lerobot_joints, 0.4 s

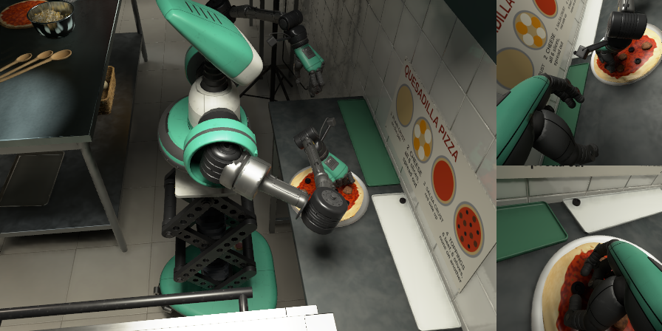R joints 76 30 -98 120 32 -101 147, 424 -43 15, 25 23 -94, 65 -76 -1, 17, tips 17 25 107, 17 69 108, 7 43 74, -10 40 66, -22 39 59. L joints 114 89 -89 138 108 -67 -3, 330 190 236, 1 1 -100, -59 81 0, 62, tips 15 -8 124, 24 -85 125, 6 -86 125, -9 -40 66, -21 -39 59. Torso joints 310. Base. Camera 32 -1015 1162, 6 68 -73, 100 -9 -1
{"right_j1.pos": 75.8, "right_j2.pos": 30.2, "right_j3.pos": -98.5, "right_j4.pos": 119.7, "right_j5.pos": 31.6, "right_j6.pos": -101.3, "right_j7.pos": 146.8, "right_grip.pos": 17, "right_thumb_x.pos": 17.2, "right_thumb_y.pos": 24.6, "right_thumb_z.pos": 106.9, "right_index_x.pos": 17.0, "right_index_y.pos": 69.2, "right_index_z.pos": 107.7, "right_middle_x.pos": 6.6, "right_middle_y.pos": 43.1, "right_middle_z.pos": 73.9, "right_ring_x.pos": -9.6, "right_ring_y.pos": 40.4, "right_ring_z.pos": 65.6, "right_little_x.pos": -21.5, "right_little_y.pos": 39.1, "right_little_z.pos": 59.2, "left_j1.pos": 113.8, "left_j2.pos": 89.0, "left_j3.pos": -88.8, "left_j4.pos": 138.5, "left_j5.pos": 107.8, "left_j6.pos": -66.7, "left_j7.pos": -2.9, "left_grip.pos": 65, "left_thumb_x.pos": 14.5, "left_thumb_y.pos": -8.3, "left_thumb_z.pos": 124.2, "left_index_x.pos": 23.7, "left_index_y.pos": -85.3, "left_index_z.pos": 125.4, "left_middle_x.pos": 6.0, "left_middle_y.pos": -85.9, "left_middle_z.pos": 125.2, "left_ring_x.pos": -9.5, "left_ring_y.pos": -39.9, "left_ring_z.pos": 65.8, "left_little_x.pos": -21.0, "left_little_y.pos": -39.2, "left_little_z.pos": 59.4, "t1.pos": 310.3, "forward.pos": 0.0, "left.pos": 0.0, "turn_left.pos": 0.0}

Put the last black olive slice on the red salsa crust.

{"right_j1.pos": 78.5, "right_j2.pos": 32.3, "right_j3.pos": -94.8, "right_j4.pos": 115.0, "right_j5.pos": 34.1, "right_j6.pos": -101.2, "right_j7.pos": 146.6, "right_grip.pos": 17, "right_thumb_x.pos": 17.2, "right_thumb_y.pos": 24.3, "right_thumb_z.pos": 107.2, "right_index_x.pos": 16.9, "right_index_y.pos": 70.1, "right_index_z.pos": 107.6, "right_middle_x.pos": 6.6, "right_middle_y.pos": 43.2, "right_middle_z.pos": 73.3, "right_ring_x.pos": -9.6, "right_ring_y.pos": 40.4, "right_ring_z.pos": 65.6, "right_little_x.pos": -21.4, "right_little_y.pos": 39.1, "right_little_z.pos": 59.3, "left_j1.pos": 113.8, "left_j2.pos": 88.9, "left_j3.pos": -88.8, "left_j4.pos": 138.4, "left_j5.pos": 107.8, "left_j6.pos": -66.8, "left_j7.pos": -2.9, "left_grip.pos": 65, "left_thumb_x.pos": 14.5, "left_thumb_y.pos": -8.2, "left_thumb_z.pos": 124.2, "left_index_x.pos": 23.6, "left_index_y.pos": -85.7, "left_index_z.pos": 125.4, "left_middle_x.pos": 6.0, "left_middle_y.pos": -85.9, "left_middle_z.pos": 125.1, "left_ring_x.pos": -9.5, "left_ring_y.pos": -40.0, "left_ring_z.pos": 65.3, "left_little_x.pos": -20.5, "left_little_y.pos": -39.3, "left_little_z.pos": 59.3, "t1.pos": 309.9, "forward.pos": 0.0, "left.pos": 0.0, "turn_left.pos": 0.0}
